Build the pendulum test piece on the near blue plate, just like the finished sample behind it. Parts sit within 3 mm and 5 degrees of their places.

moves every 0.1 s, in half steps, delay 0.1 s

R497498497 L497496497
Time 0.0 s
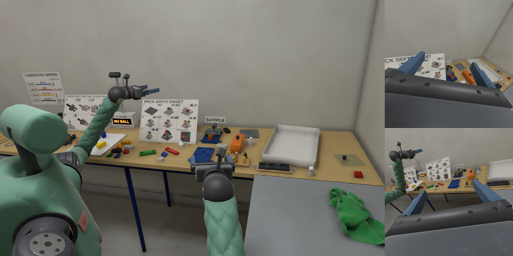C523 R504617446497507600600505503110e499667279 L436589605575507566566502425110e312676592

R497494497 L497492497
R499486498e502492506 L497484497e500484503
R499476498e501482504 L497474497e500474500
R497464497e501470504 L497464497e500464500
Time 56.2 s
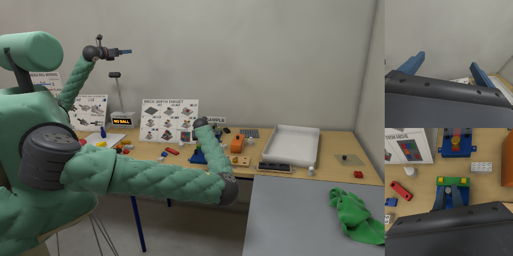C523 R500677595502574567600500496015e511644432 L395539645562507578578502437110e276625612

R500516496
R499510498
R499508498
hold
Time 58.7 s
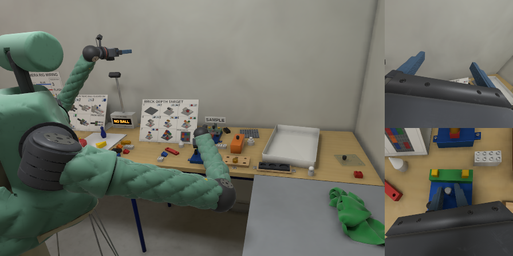C523 R500687595503574567600500496027e509648431 L395539645562507578578502437110e276626612

R498470492
R496442489
R492416486500498500500e519462505
R482406487500492500504e521454509
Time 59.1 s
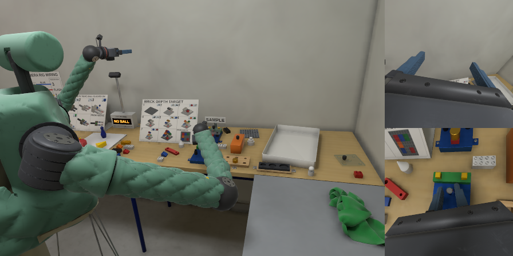C523 R499676593503574567600500497027e512643430 L395539645562507578578502437110e276626612

R455420505500480500500
R426446523500470500508
R409472534500464500500
R408488537500462500504
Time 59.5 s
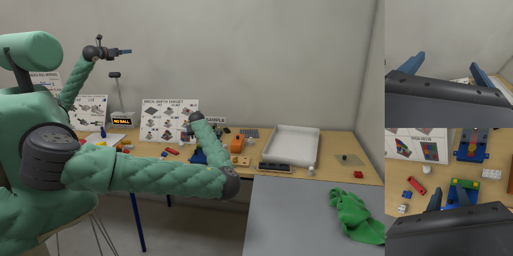C523 R486664597490575566599499516035e513637436 L395539645562507578578502437110e276626612

R408496537500462500500
R409498534500462500503
R409496534500462500500
R409496534501462502505
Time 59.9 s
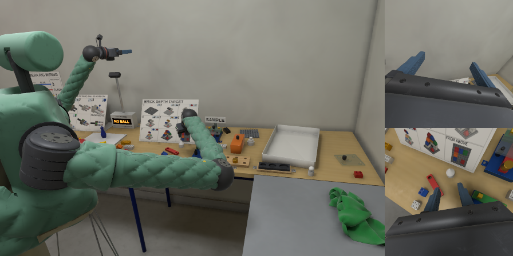C523 R466665605472575560590499543042e508636449 L395539645562507578578502437110e276625612

R417500532500466500500
R424506528500470500500
R437518523500474500500
R449534519500480500500
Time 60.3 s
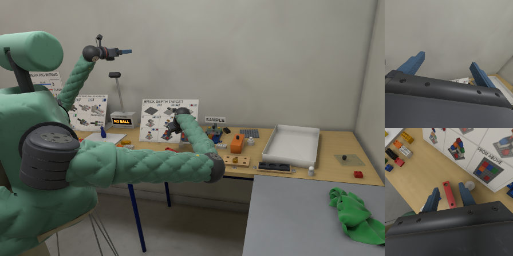C523 R450667612459575552578500563047e501637460 L395539645562507578578502437110e276625612

R465546515500488500500
R476554511500492500500
R485552506
R490546503
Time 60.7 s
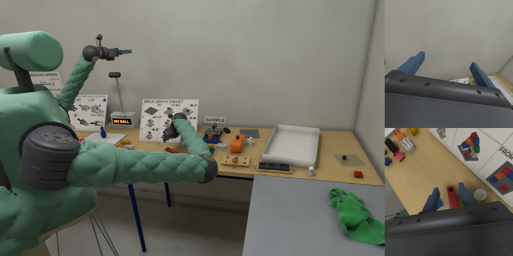C523 R444679615455575548573500568047e496642464 L395539645562507578578502437110e276625612

R496524500
hold
hold
hold
R496514500
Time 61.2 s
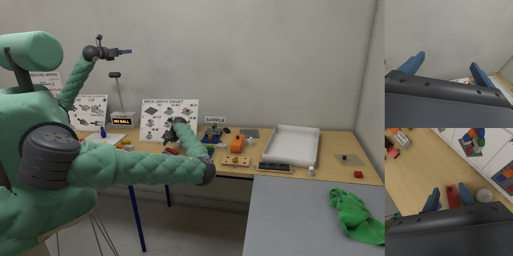C523 R444682616455575549573500568047e495643465 L395539645562507578578502437110e276625612

R491530505
R490534508
R494530506
R495526503
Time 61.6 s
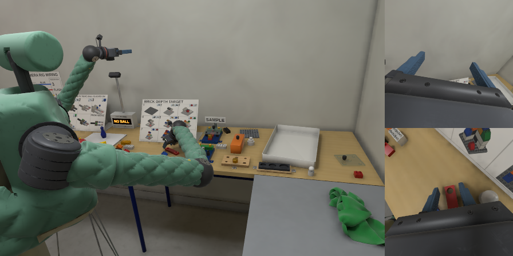C523 R443689617455575548573500568047e492646466 L395539645562507578578502437110e276625612

R494520501500498500500
R496510500
hold
hold
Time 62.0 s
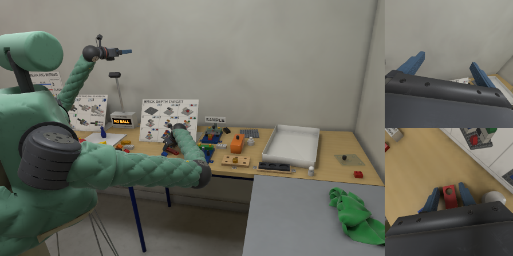C523 R442693618455575548573500569047e490648467 L395539645562507578578502437110e276625612

hold
R499496498500500500460
R499496498500500500460
R498496496500500500460
R498496496500500500473
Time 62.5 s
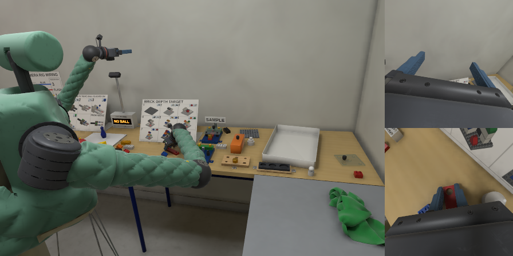C523 R442693618455575548573500569026e490647467 L395539645562507578578502437110e276625612

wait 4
R501470497
R501442497
R501416497
R503404496500504500500
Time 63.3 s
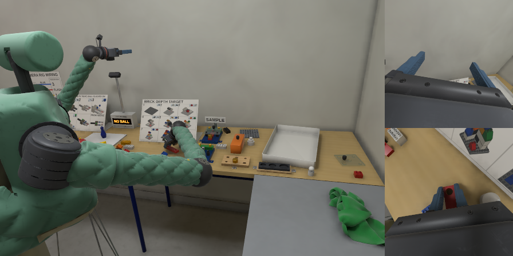C523 R442685618455575548573500569026e493643467 L395539645562507578578502437110e276625612

R519400489500512500500
R538410481500518500500
R555440476501528502500
R563472474501534502500e525498466
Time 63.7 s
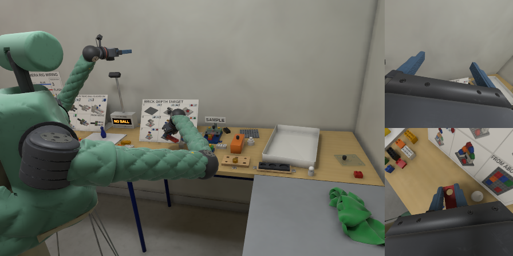C523 R447666616460575552579500561026e501634463 L395539645562507578578502437110e276625612

R570490473502536499500e523504462
R569494471500536500500e519504464
R567496472500536500500e516506466
R568498470500536500500
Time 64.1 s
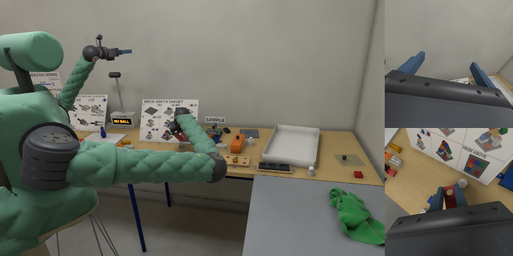C523 R462664610475575561593501537026e507635453 L395539645562507578578502437110e276625612

R569498469499536498500
R569496469499536498500
R569496469500536500500
R569498469500536500500
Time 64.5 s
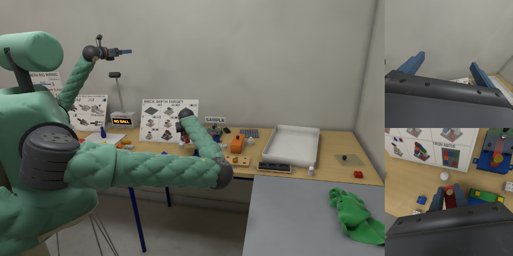C523 R477664604492575566599500511026e510636444 L395539645562507578578502437110e276625612

R571498468500536500500
R568496470500536500500
R565498469499534498500
R556504474499530498500
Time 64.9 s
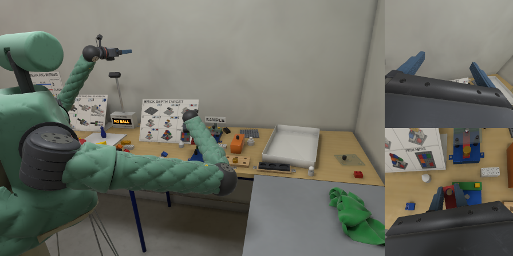C523 R493664598510575565599501484026e512638438 L395539645562507578578502437110e276625612

R541522480502522499500
R526542486502514499500
R511544491
R503536496
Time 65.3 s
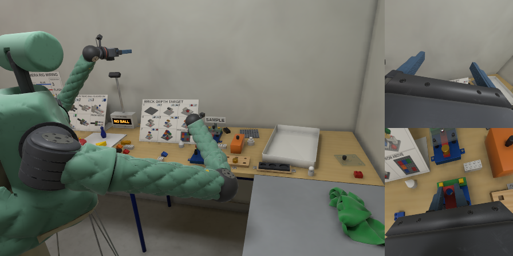C523 R501671594519575564596500471026e511643435 L395539645562507578578502437110e276626612

R499522498
R496514497
R496510497
R498508496
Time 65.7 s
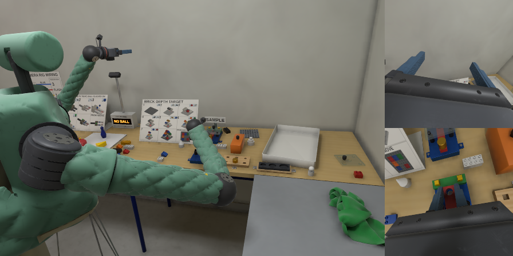C523 R501676594519575564596500471026e510645435 L395539645562507578578502437110e276626612

hold
R501498497
hold
hold
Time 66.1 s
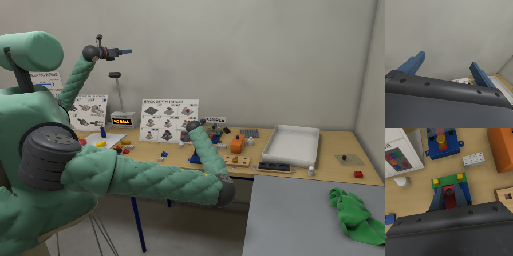C523 R501678594519575564596500471026e509645434 L395539645562507578578502437110e276625612

hold
R498500496
R499506498497500499500
R499508498
R499506498
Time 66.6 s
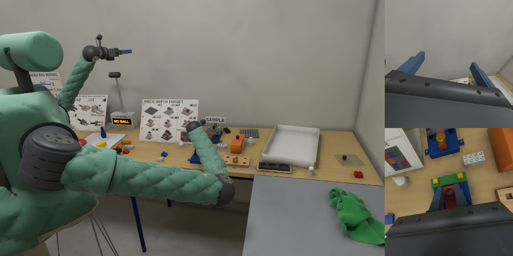C523 R501679595520575563596499471026e509646435 L395539645562507578578502437110e276625612

R498506496
R498506496
R499506498
R499506498
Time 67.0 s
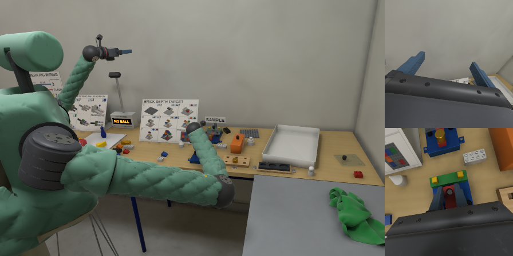C523 R501681595520575563596499471026e509647435 L395539645562507578578502437110e276625612

R498508496
R498508496
R501508497
R499506498
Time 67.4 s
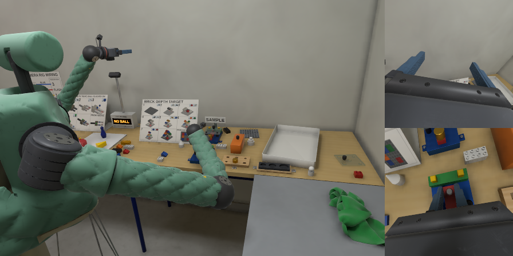C523 R501684595520575563596499471026e508648435 L395539645562507578578502437110e276625612

R498506496
R498508496
R501508497
R499506498
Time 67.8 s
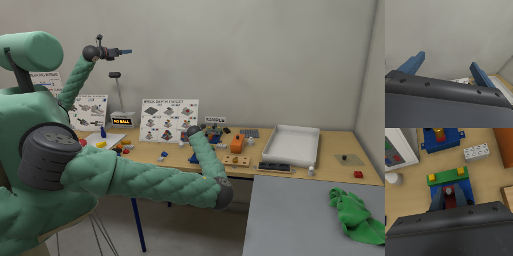C523 R500686595519575563596500471026e507649435 L395539645562507578578502437110e276625612

R499506498
R499506498
R501502497
hold
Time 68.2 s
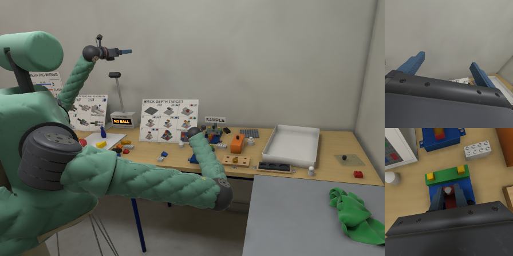C523 R500688595519575563596500471026e507650434 L395539645562507578578502437110e276625612

hold
R498498496500500500515
R498498496500500500512
hold
hold
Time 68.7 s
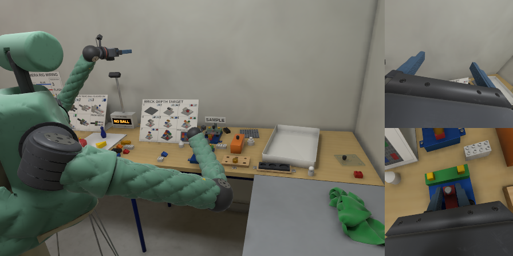C523 R500688594519575563596500471039e507650434 L395539645562507578578502437110e276625612

R499484494e504488507
R498462488
R503442473
R515434457
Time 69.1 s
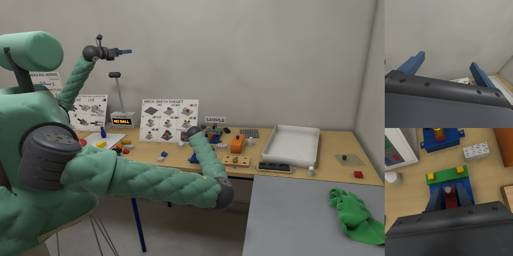C523 R500683593520575563596499471038e509647432 L395539645562507578578502437110e276625612

R537442443500500500505
R561464432
R571484431501500502503
R576488431e523482437
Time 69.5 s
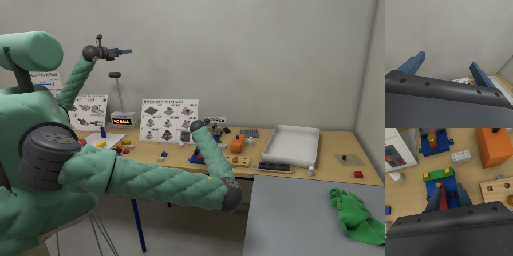C523 R510674580520575563596499471043e516642418 L395539645562507578578502437110e276625612

R573490430e522480436
R573490430
R573488430
R570488432
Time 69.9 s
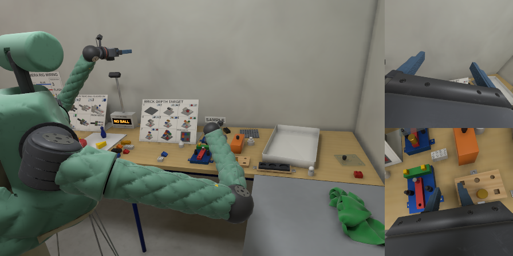C523 R527672566519575563596500471041e520638403 L395539645562507578578502437110e276626612

R566496438500502500503
R555506454
R538520474
R523532492e497506506
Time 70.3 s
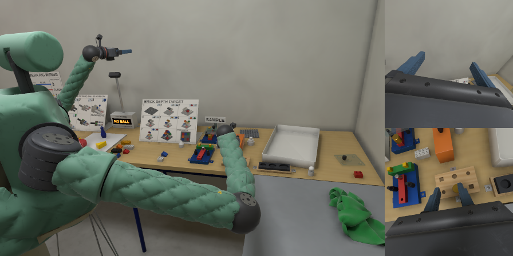C523 R540672555520575563595500470044e521637393 L395539645562507578578502437110e276626612

R508530502
R502514504
hold
hold
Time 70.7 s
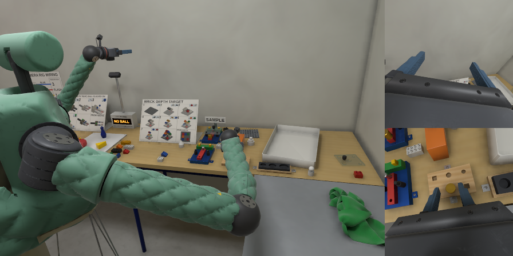C523 R542678555520575563595500470044e520638394 L395539646562507578578502437110e276626611

hold
R502514504
R501530511
R501536513
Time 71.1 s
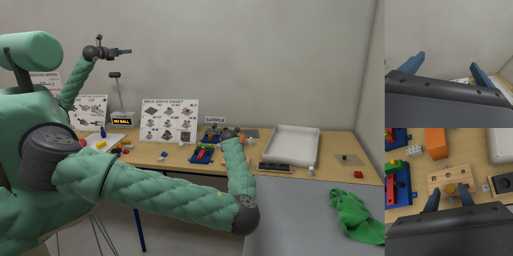C523 R542680556520575563595500470044e519640396 L395539645562507578578502437110e276626611

R503528510
R502524508
R501520506
hold
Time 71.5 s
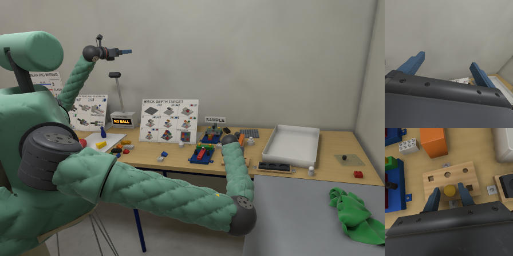C523 R543687559520575563595500470044e518642398 L395539645562507578578502437110e276626611

R499502498
hold
R498498496500500500460
R499496498500500500460
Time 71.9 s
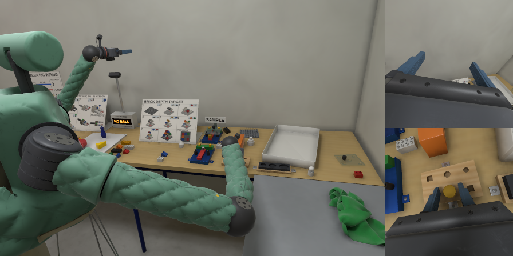C523 R543688559520575563595500470044e518643398 L395539645562507578578502437110e276626611

R499496498500500500460
R499496498500500500460
R498496496500500500490
R498496496502500499490
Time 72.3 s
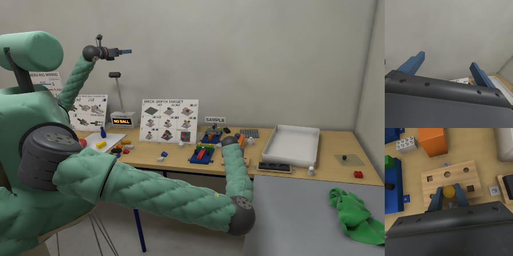C523 R543688559520575563595500470029e518643399 L395539645562507578578502437110e276626611

R498496496502500499490
hold
hold
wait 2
R499478498
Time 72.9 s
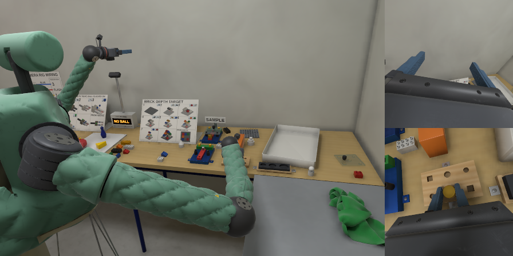C523 R543688559520575563595500470029e518643398 L395539645562507578578502437110e276626611

R499456498
R496432497
R488420500e517466514
R457432513
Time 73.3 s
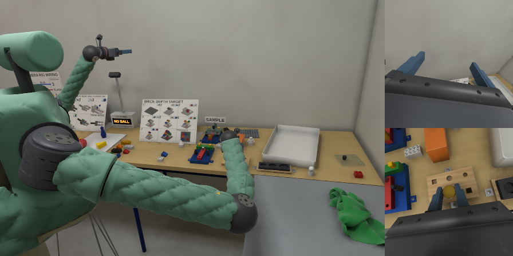C523 R542676559520575563595500470029e520638398 L395539645562507578578502437110e276626612

R423454522
R402472529
R398482531500498500500
R396488530
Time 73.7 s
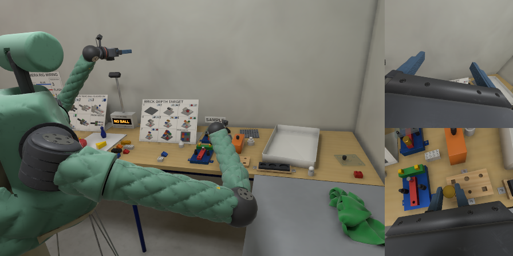C523 R522669566520575563595500470029e520639405 L395539645562507578578502437110e276626612

R397490529e486514553
R397490529
R405492527
R424512519
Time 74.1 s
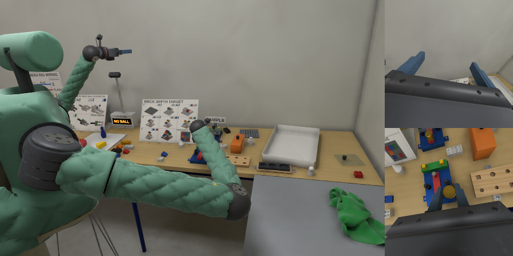C523 R501668572520575563596500471029e516642414 L395539645562507578578502437110e276626612

R448530513
R477536504
R493534499
R498526496
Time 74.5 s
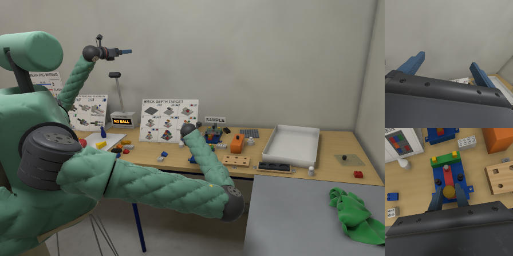C523 R494676574519575563596500471029e513647417 L395539645562507578578502437110e276625612

R501516497
R499510498
R499508498
hold
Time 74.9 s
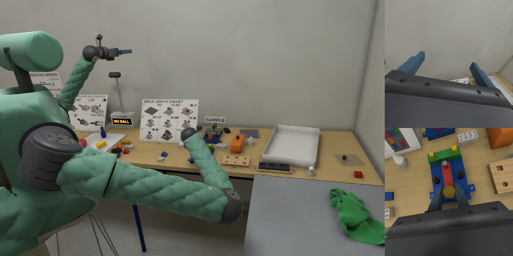C523 R494679574519575563596500471029e512649417 L395539645562507578578502437110e276626612

R500498496
hold
hold
R497496499
R497500499
